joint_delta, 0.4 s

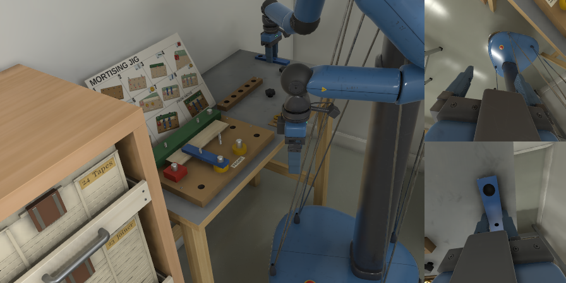R joints 62 17 72 0 -89 -37, 294 -616 814, 0 0 -100, -42 -91 0, 32. L joints 0 -51 145 0 -94 0, 139 216 925, 0 0 -100, 0 -100 0, 94. Torso joints 756. Base. Camera 93 1064 1596, 24 -78 -58, -97 -22 -11

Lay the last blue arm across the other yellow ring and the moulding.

R499494532500474491489 L504500500500501496500 B500500500
